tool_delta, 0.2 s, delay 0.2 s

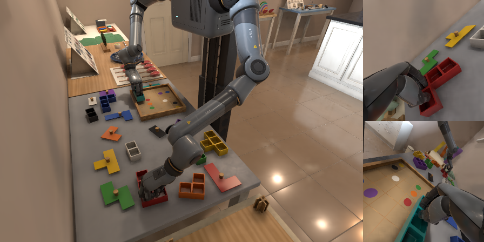R -247 609 1071, 1 100 -5, 43 -5 -90, 0, tips 16 39 124, 24 56 124, 6 55 125, -13 42 57. L -97 641 430, -8 100 -2, 95 8 32, 15, tips 17 -31 124, 25 -63 125, 6 -63 124, -13 -40 67. Base. Camera 674, 0 61 80, 100 0 0

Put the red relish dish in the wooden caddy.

R497497514500500500500t505534482i499484493m500483490r500499500 L500500501500500500501t500500500i500500500m500500500r500500501 B500500500
